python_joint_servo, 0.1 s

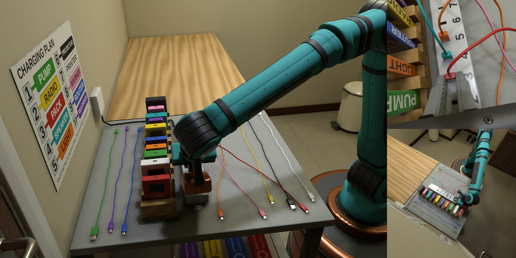R joints -19 13 99 -35 81 -62, 736 103 865, 4 -59 -81, -100 -3 -3, 15. Base. Camera 774 773 1399, -6 -85 -53, -99 10 -4
arm.servo_j([-0.337, 0.223, 1.725, -0.612, 1.410, -1.083])
arm.gripper.move(0.015)
base.move(0.000, 0.000, 0.000)

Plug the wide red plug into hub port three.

arm.servo_j([-0.335, 0.228, 1.735, -0.613, 1.398, -1.076])
arm.gripper.move(0.000)
